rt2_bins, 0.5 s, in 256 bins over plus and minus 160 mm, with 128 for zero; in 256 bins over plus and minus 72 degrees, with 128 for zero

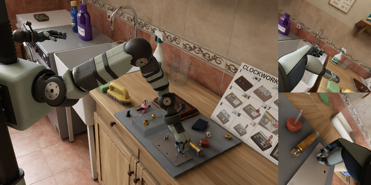R 274 -599 36, 1 0 -100, -52 -85 0, 7, tips 12 25 104, 13 53 106, 5 37 62, -9 33 56. L 534 201 271, 19 -97 -15, -98 -19 0, 81, tips 13 10 103, 18 -89 104, 3 -89 105, -11 -90 102. Base. Camera -520 -794 761, 77 38 -51, 45 -89 3

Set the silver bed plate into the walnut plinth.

0 128 128 129 129 127 128 254 128 132 128 129 122 128 128 128 128 128 128 128 128 128 128 128 128 128 0 128 128 128 128 128 128 128 128 128 128 128 128 128 128 128
